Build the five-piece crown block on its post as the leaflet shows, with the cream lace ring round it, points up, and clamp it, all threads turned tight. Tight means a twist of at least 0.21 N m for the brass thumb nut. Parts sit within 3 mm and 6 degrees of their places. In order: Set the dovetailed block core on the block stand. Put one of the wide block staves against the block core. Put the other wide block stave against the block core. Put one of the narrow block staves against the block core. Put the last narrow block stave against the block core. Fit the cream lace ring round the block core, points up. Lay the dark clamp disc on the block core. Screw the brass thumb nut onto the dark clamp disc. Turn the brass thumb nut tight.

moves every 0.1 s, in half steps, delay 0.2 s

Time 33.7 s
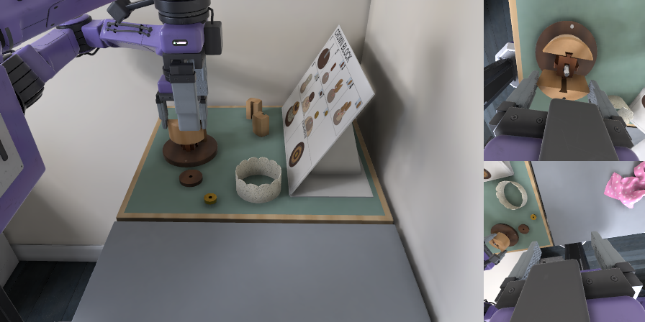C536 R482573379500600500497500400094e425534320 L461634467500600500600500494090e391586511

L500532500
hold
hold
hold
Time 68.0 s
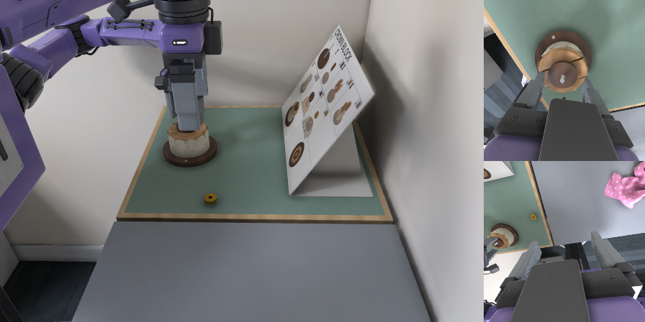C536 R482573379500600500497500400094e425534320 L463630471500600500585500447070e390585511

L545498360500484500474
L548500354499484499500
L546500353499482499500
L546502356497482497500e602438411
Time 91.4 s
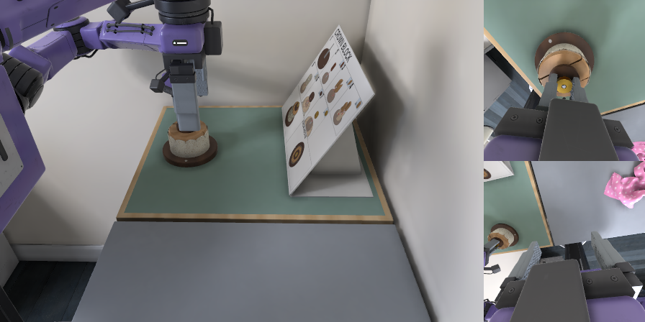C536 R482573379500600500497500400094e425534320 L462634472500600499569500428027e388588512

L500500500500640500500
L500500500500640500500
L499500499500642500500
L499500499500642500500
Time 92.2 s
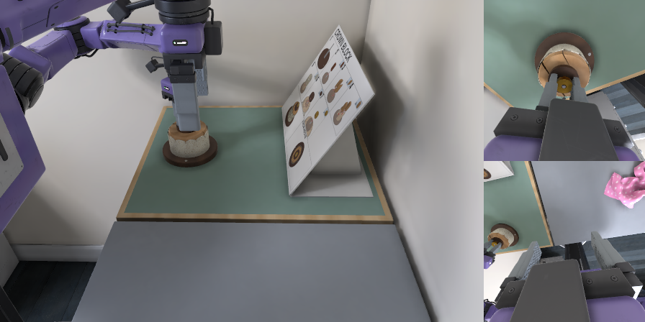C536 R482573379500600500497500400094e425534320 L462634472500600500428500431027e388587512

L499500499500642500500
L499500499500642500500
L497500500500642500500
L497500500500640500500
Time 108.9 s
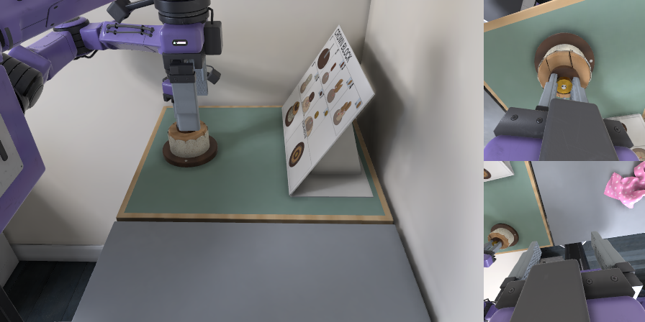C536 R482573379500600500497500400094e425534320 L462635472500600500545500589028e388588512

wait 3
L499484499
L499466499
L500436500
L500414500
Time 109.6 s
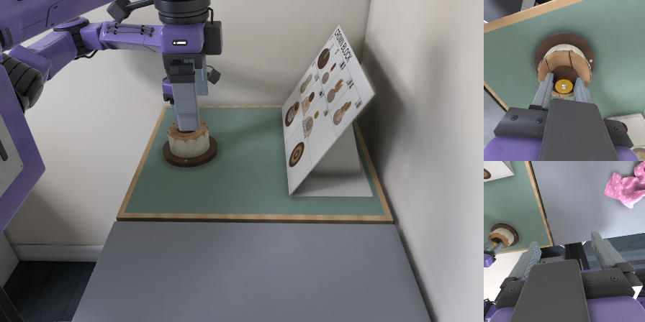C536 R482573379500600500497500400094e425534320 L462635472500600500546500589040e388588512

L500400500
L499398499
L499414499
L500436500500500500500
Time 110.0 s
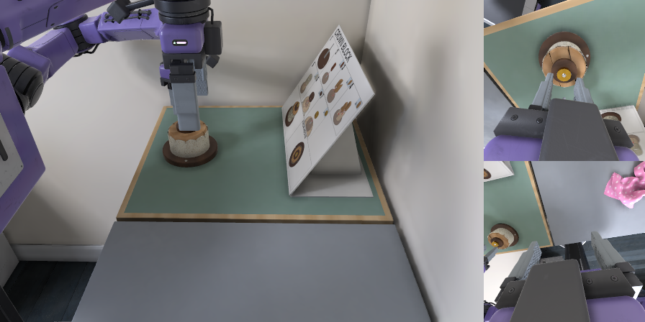C536 R482573379500600500497500400094e425534320 L462622473500600500546500589040e389585511

L500462500
hold
hold
hold
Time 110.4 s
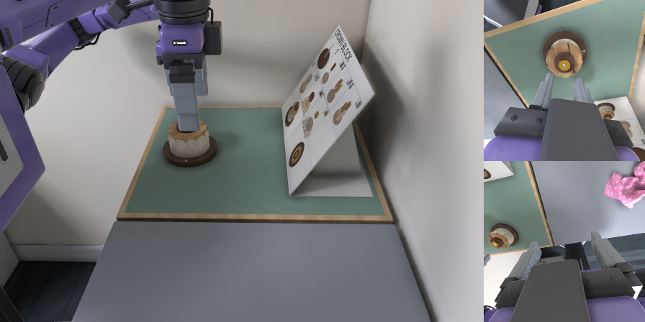C536 R482573379500600500497500400094e425534320 L462611472500600500546500589040e391580511

hold
hold
hold
hold
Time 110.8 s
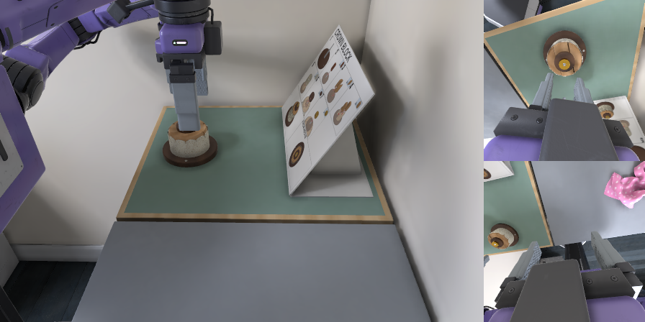C536 R482573379500600500497500400094e425534320 L462610472500600500546500589040e391580511

hold
hold
hold
hold
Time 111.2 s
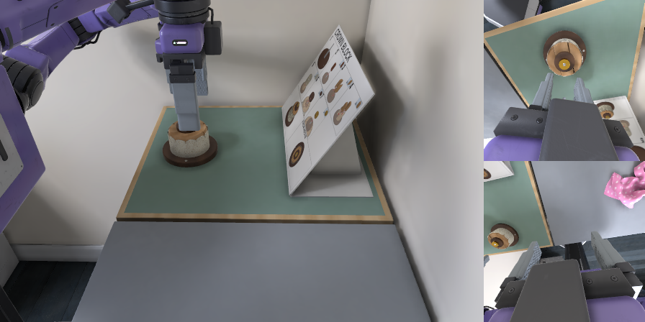C536 R482573379500600500497500400094e425534320 L462610472500600500546500589040e391580511

done
